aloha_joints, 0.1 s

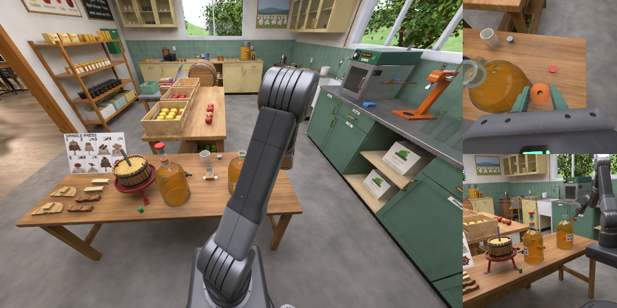R joints 38 39 103 -112 -30 -110, 570 -231 278, 58 14 -80, 23 -97 0, 40. Torso joints 489. Base. Camera -83 -6 843, 78 -4 -62, -5 -100 0
[0.655, 0.677, 1.806, -1.958, -0.524, -1.913, 0.37, 0.489, 0.000, 0.000, 0.000]

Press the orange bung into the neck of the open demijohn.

[0.632, 0.558, 1.828, -2.094, -0.549, -1.716, 0.01, 0.489, 0.000, 0.000, 0.000]
